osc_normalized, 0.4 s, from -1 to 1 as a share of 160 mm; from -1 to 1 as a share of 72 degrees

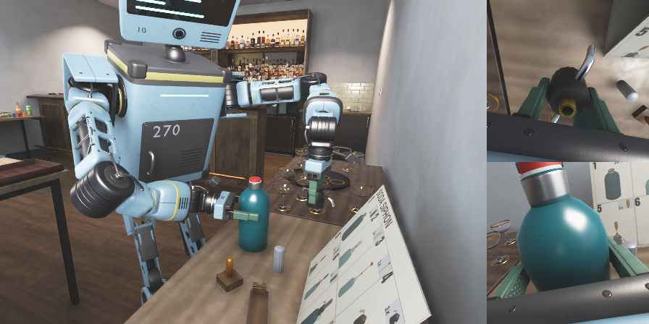R 383 98 125, 75 66 -7, 66 -75 -1, 94. L 503 233 173, 0 1 -100, 28 -96 -1, 51. Base. Camera 917 -438 480, -72 64 -26, 66 75 2

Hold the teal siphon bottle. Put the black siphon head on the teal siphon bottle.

[0.000, 0.000, 0.000, 0.000, 0.000, 0.000, -0.53, -0.177, -0.317, 0.414, -0.002, 0.002, -0.225, 0.24, 0.000, 0.000, 0.000]
